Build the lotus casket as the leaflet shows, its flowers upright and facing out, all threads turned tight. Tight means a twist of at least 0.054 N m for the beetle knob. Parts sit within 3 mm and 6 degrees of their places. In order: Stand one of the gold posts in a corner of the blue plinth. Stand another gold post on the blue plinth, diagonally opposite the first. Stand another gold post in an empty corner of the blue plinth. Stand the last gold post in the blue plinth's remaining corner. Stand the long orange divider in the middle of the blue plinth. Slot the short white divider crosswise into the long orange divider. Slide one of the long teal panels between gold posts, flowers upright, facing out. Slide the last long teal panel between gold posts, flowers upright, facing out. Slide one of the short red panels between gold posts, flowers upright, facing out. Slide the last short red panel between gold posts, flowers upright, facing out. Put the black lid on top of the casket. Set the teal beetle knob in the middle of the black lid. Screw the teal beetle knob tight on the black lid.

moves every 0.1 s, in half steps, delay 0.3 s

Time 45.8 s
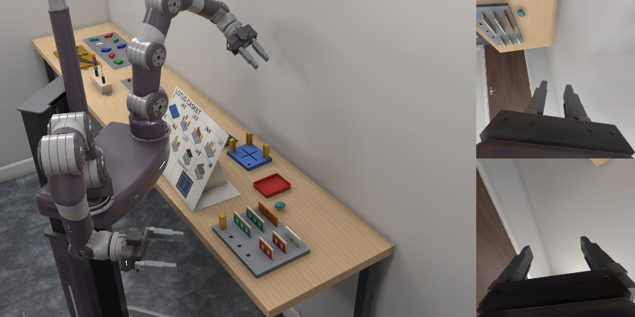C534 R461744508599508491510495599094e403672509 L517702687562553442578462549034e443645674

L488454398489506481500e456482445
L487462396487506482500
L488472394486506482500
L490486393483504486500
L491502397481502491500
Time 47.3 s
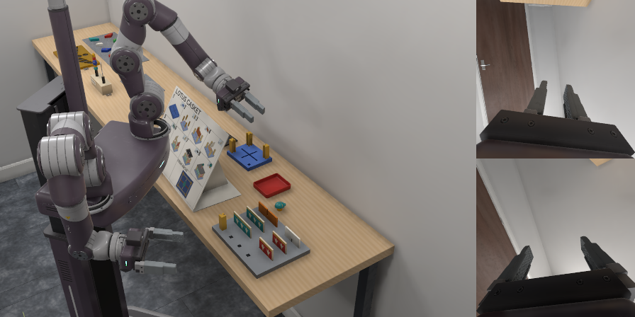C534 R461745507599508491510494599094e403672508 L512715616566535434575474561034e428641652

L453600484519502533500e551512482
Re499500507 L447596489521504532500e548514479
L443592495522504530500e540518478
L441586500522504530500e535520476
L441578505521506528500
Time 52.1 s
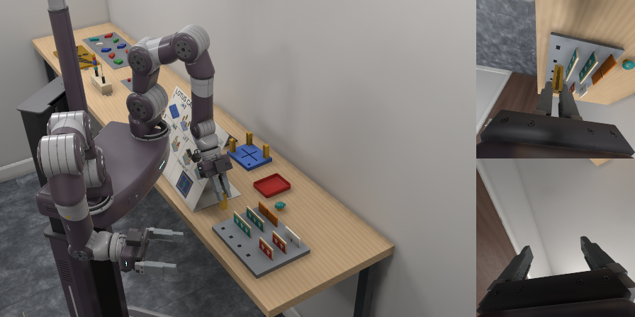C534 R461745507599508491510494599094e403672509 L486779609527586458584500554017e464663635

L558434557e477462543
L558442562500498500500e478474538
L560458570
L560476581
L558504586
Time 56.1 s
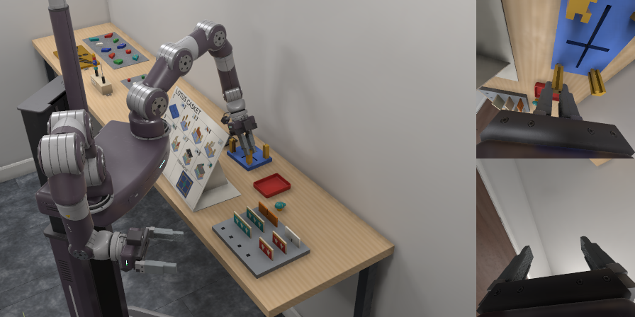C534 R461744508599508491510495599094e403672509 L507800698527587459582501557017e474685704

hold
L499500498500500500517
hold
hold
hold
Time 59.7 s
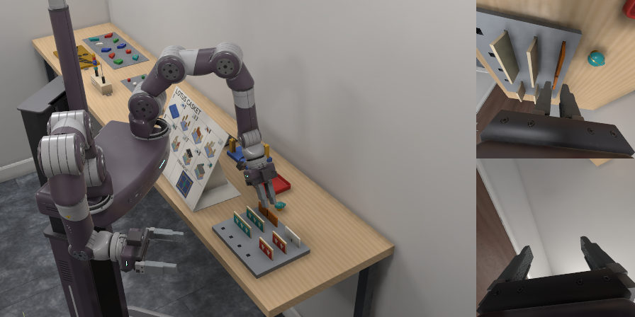C534 R461745507599508491510494599094e403672509 L522799619527587458584500554020e490681645

L498510501
L499502503
hold
hold
L500498500500500500480
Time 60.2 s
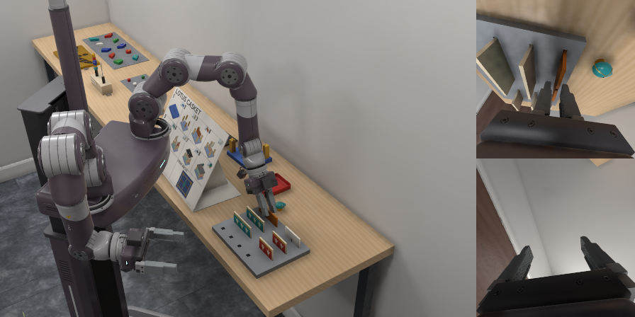C534 R461745507599508491510494599094e403672509 L522806618527587458585500553020e492688644

hold
hold
hold
hold
hold
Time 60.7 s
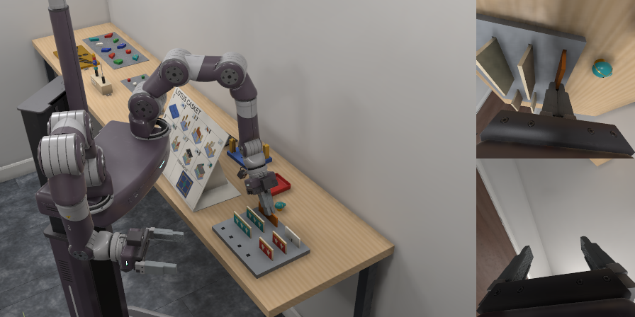C534 R461745507599508491510494599094e403672509 L522806618527587458584500553004e492688644

hold
hold
L497500503
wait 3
L499484503
L499468503
L498448501
L499430503
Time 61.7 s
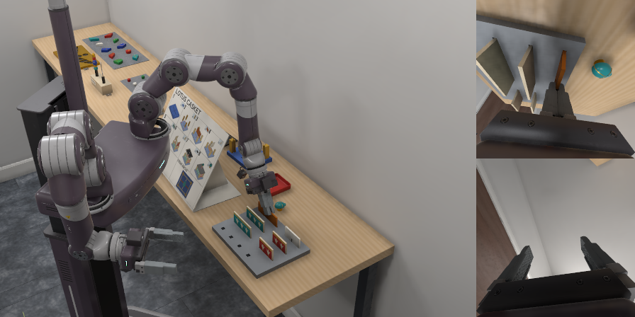C534 R461745507599508491510494599094e403672509 L522806618527587458584500554004e492688644

L502418514
L510422533
L523448562
L532478586500500500500
L534494601501500497500
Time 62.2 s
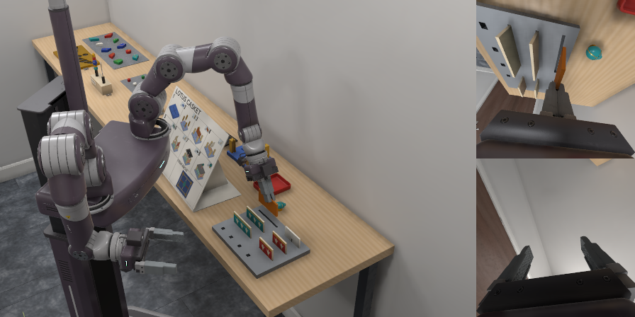C534 R461745507599508491510494599094e403672509 L522791620527587458584499554004e487674646

L529498605
L516498605503498497500
L501498605506498493500
L485498603508498492500
L471500603507498490500
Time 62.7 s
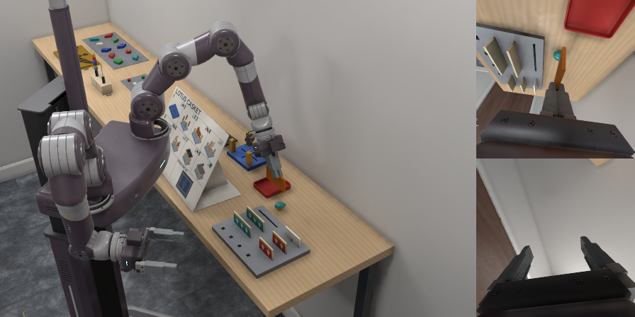C534 R461745508599508491510495599094e403672509 L530784642528586458585499553004e487670662

L463500600507498490500
L461500599507498490500
L458498597508498492500
L455500596508498492500
L455500596509498490500
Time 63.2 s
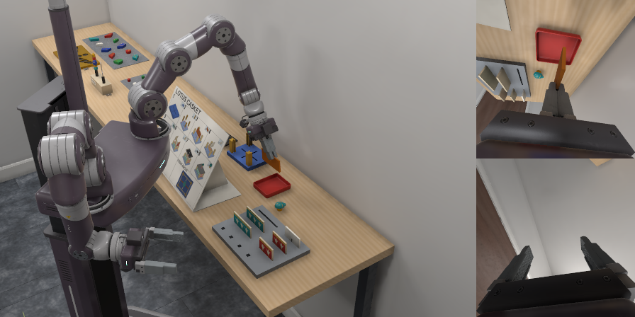C534 R461745508599508491510494599094e403672509 L525784670535586463583490554004e481670680

L457498596509498490500
L458498598508498492500
L459504595508498492500
L468522576506498493500
L477542552504498494500
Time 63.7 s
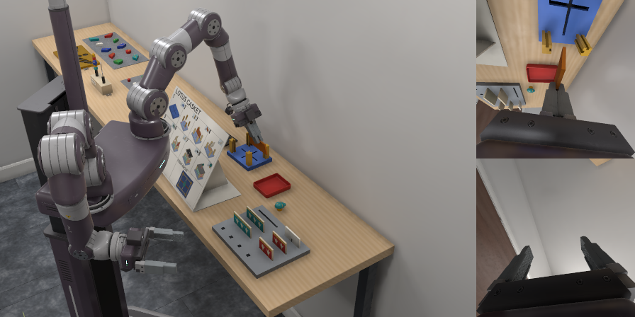C534 R461744508599508491510495599094e403672509 L514784697543585469581479555004e470671696

L490560526
L497566508
L500556500
L499538498
L499520498502500499500
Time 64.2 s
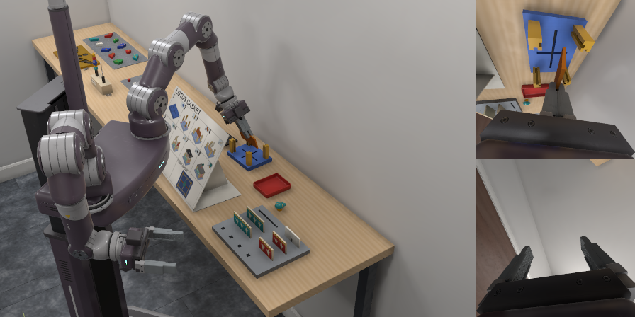C534 R461744508599508491510495599094e403672509 L506792714548583472579472555004e464680708

hold
hold
hold
hold
hold
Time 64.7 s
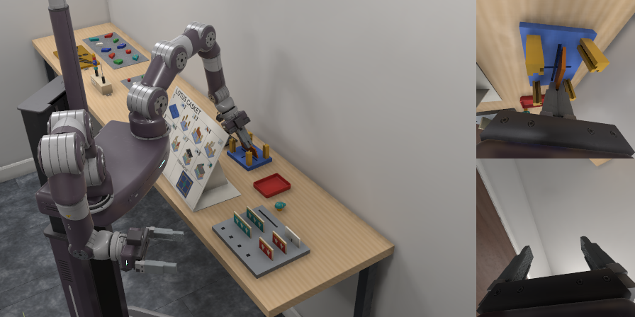C534 R461744508599508491510495599094e403672509 L506802714549583473579472555004e465688711

L499498498
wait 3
L497502497
L495506498
L495508498
L497506497
L497502497
L497500497
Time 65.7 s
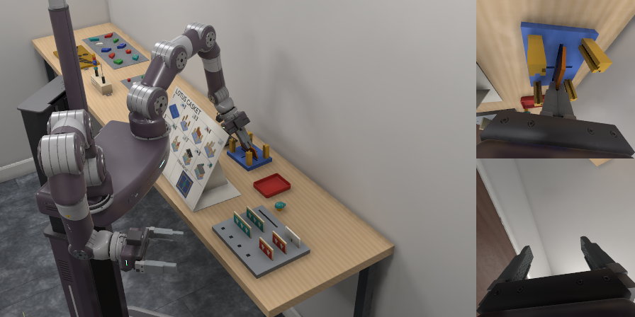C534 R461744508599508491510495599094e403672509 L506802714549583473579472555004e465689711

L496500495
L497500497499500503500
L500500500492500512500
L506500504486500522500
L509500505481500526500
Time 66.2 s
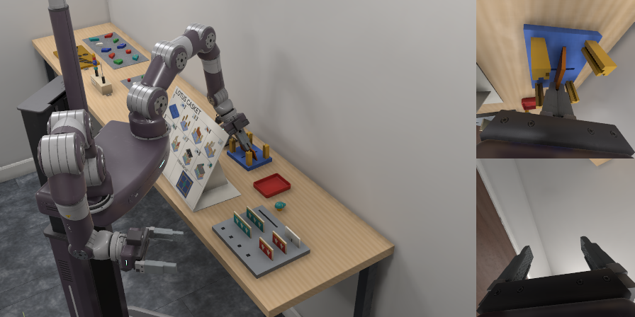C534 R461744508599508491510495599094e403672509 L505804713549583473579472555004e465690711

L510500507483500525500
L505502506488500518500
L502504504494500511500
L500504500
L499504498
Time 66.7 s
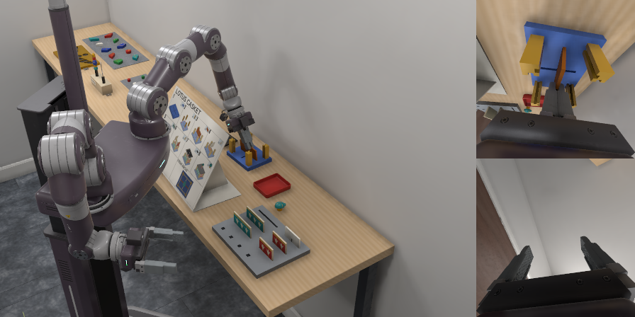C534 R461744508599508491510495599094e403672509 L507804714533587462582494557004e470692712

L499506498
L500504500
L500502500
hold
hold
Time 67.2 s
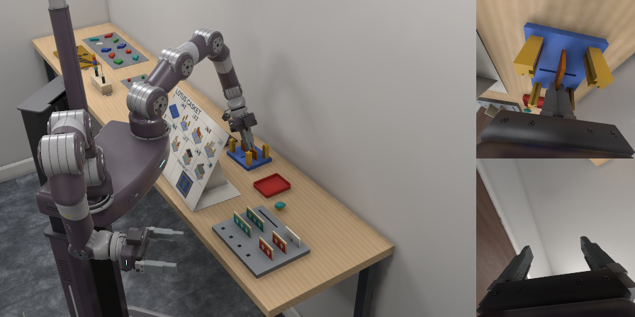C534 R461744508599508491510495599094e403672509 L508806715528587460582500557004e471694712

L499500498500498500516
hold
hold
hold
L498490501
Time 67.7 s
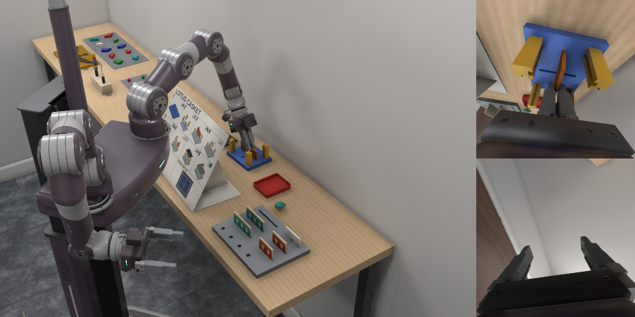C534 R461744508599508491510495599094e403672509 L508806715529587460582500557020e471695712

L496476502
L496456502
L496438502
L501438482
L510456448500502500500
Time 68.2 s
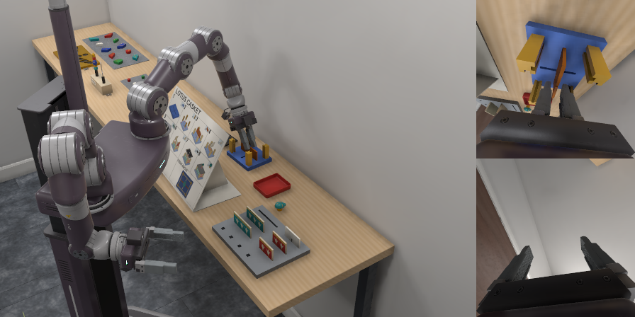C534 R461744508599508491510495599094e403672509 L507803715529587460582500557020e471693712

L519476419
L524490402
L525496395
L525498395498502501500
L525500395
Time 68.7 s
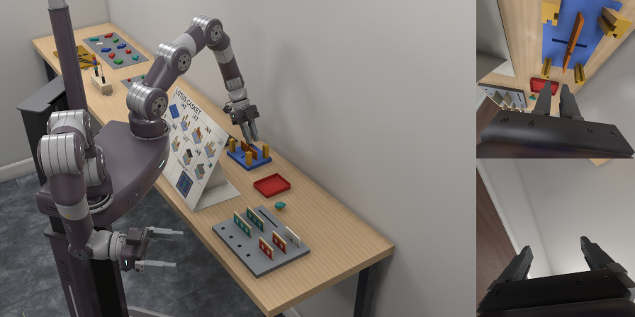C534 R461744508599508491510495599094e403672509 L510791703529587460582499557020e472680704

L525500395499502498500
L525498395
L525498393
L525498395
L525498395497502499500
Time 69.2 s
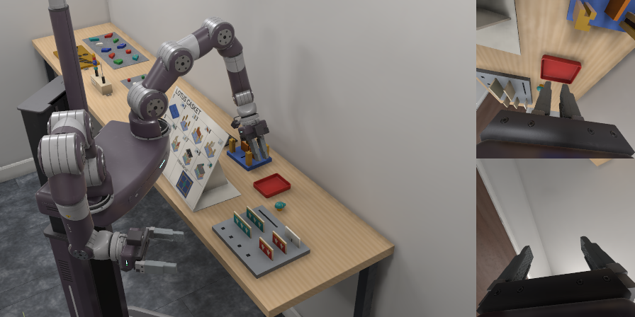C534 R461744508599508491510495599094e403672509 L518791674528587460583499556020e481676687

L527498394
L525498395
L528498396499502498500
L528498396
L527498394
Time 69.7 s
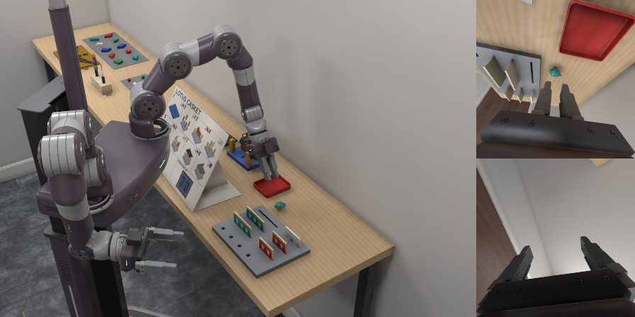C534 R461745508599508491510494599094e403672509 L525791645528587459583500555020e488675666

L527498394
L527500394497502499500
L525504395
L528508400
L525514408
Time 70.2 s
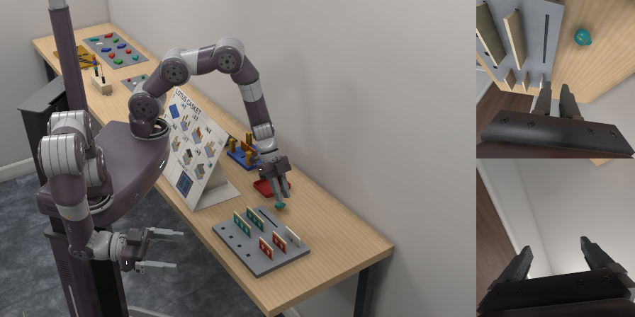C534 R461745507599508491510494599094e403672509 L533791616527587459584499555020e491677645

L520518423
L515518445
L510512469499502498500
L505504487
hold
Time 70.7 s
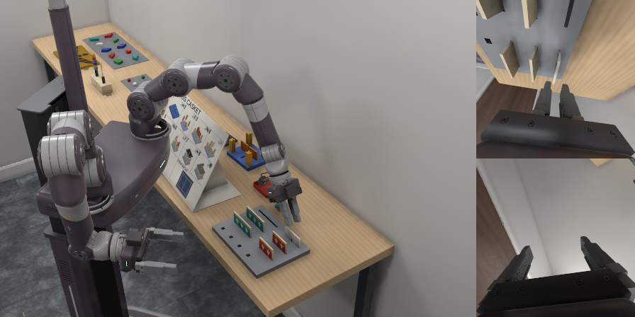C534 R461745507599508491510494599094e403672509 L539795591527587458584500554020e492683628

hold
hold
hold
L499498503
L500498504
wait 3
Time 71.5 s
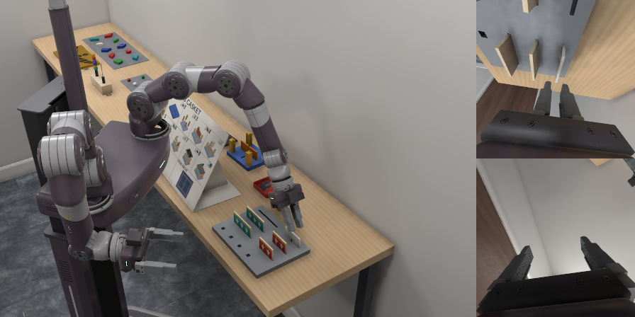C534 R461745507599508491510494599094e403672509 L540797588527587458585499553020e493686625

L503512497
L509526490
L508532488
L507530490
L503522497
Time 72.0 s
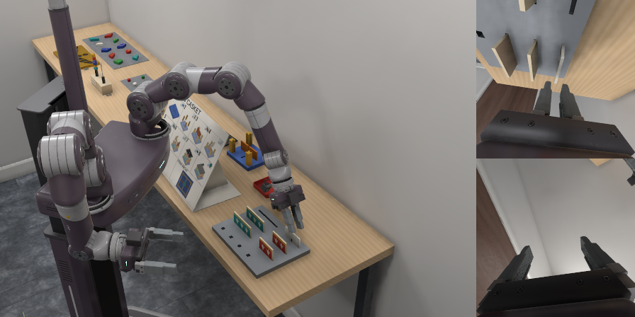C534 R461745507599508491510494599094e403672509 L541799588527587458585499553020e493687625

L498512501
hold
L499500503
hold
L499498503500498500480
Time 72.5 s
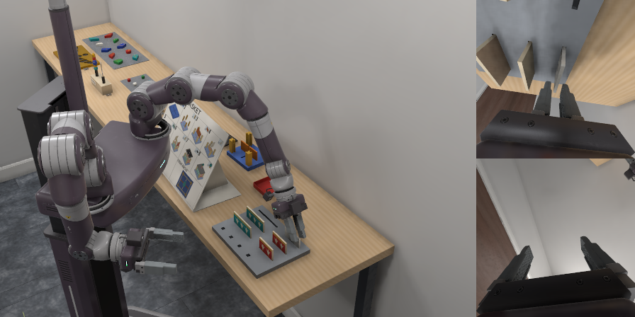C534 R461745507599508491510494599094e403672509 L542805586527587458585499553020e495694623

hold
L498498501
hold
hold
hold
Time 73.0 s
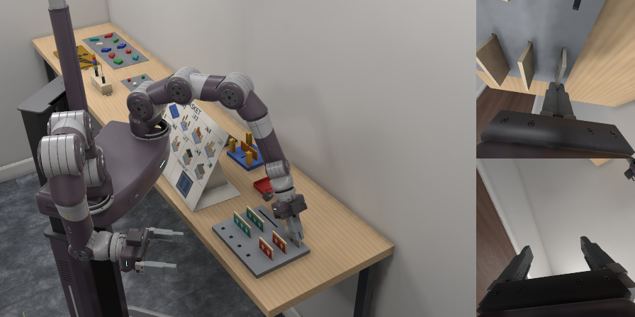C534 R461745507599508491510494599094e403672509 L543805586528587458584499554004e495694623

L499484503
L499468503
L497448503
L498432505
L497422517500496500500
L495422533498490501500
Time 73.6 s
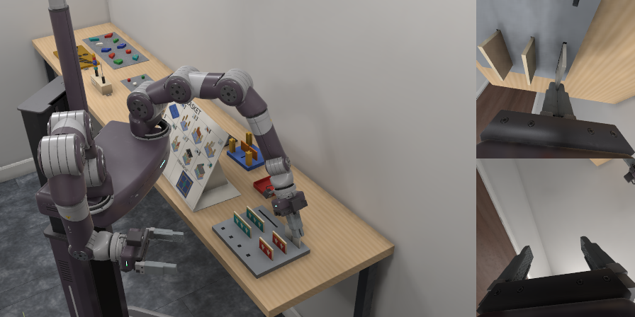C534 R461745507599508491510494599094e403672509 L543801586527587458584499554004e494692623

L494446564498480501500
L493476593501470502500
L493492606501466502500
L492498609500464500500
L490500610502464499500
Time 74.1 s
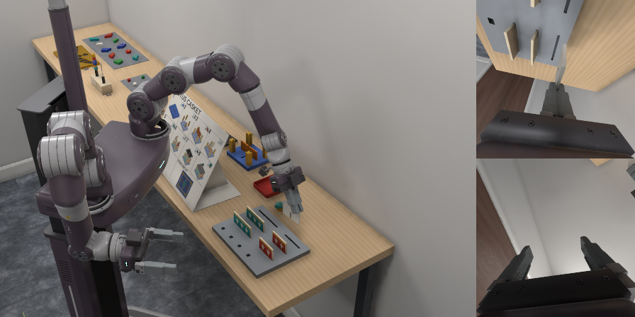C534 R461745507599508491510494599094e403672509 L542783596532586461578500563004e489675629

L488500610502464499500
L487500609500464500500
L487500609501464502500
L486500611503462501500
L483500608502462499500
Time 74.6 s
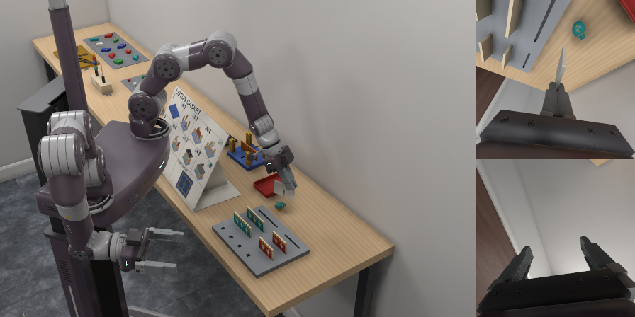C534 R461745507599508491510494599094e403672509 L540783625543586473553500585004e485671643

L481500609502464499500
Re501500502 L478500608503464501500e488494547
L475500607501464502500
L474498608500462500500
L469500608502462499500
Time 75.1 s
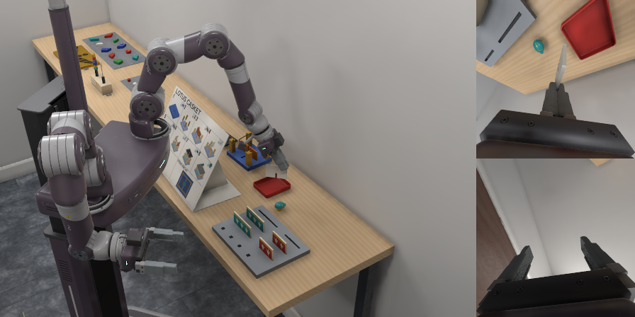C534 R461745507599508491510494599094e403672509 L535783654550586489522500598004e480670656

L467498607503464501500
L466498605503464501500
L463498604502462499500
L461500605500462500500
L461500605501462502500
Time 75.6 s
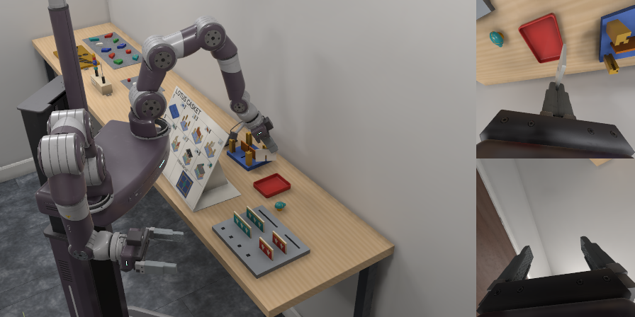C534 R461744508599508491510495599094e403672509 L527783682550586506489500599004e475669669

L461498605503464501500
L460500603503464501500
L466512590501468502500
L472526569500474500500
L483532540502486499500
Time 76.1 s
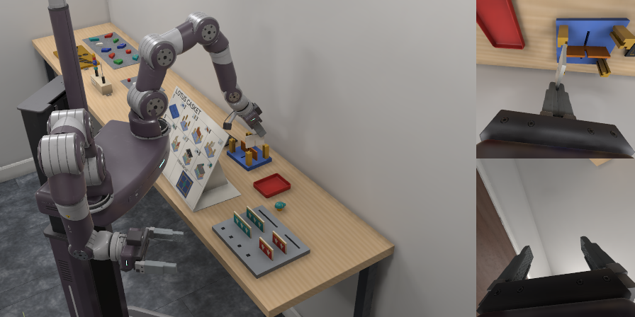C534 R461744508599508491510495599094e403672509 L517783710546586522456500590004e470669680

L492530517502494499500
L497520503
L498506501
hold
hold
